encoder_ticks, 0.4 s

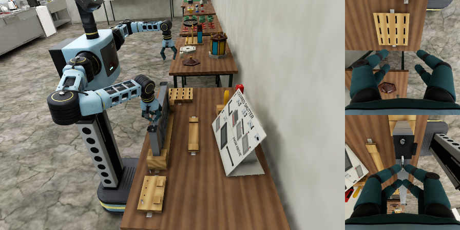R joints 84 82 -94 132 -85 70 48, 352 -219 291, 0 31 -95, -100 0 0, 6, tips 19 -10 131, 19 12 131, -19 7 130, -19 -8 131. L joints 106 98 -105 113 88 -92 16, 365 460 329, 1 1 -100, -100 -1 -1, 57, tips 18 36 131, 19 -37 131, -19 -36 131, -19 36 131. Torso joints 800. Base. Camera 562 -1030 892, -11 80 -59, 99 9 -8
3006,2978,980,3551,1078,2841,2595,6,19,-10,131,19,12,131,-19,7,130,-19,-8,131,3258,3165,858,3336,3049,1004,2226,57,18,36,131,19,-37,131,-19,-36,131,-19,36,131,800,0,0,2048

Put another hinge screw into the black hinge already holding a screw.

3037,2978,933,3550,1071,2826,2593,0,19,-9,130,19,10,130,-19,6,130,-19,-7,130,3256,3165,855,3336,3048,1008,2226,57,18,37,131,19,-37,131,-19,-37,131,-19,37,131,802,0,0,2048
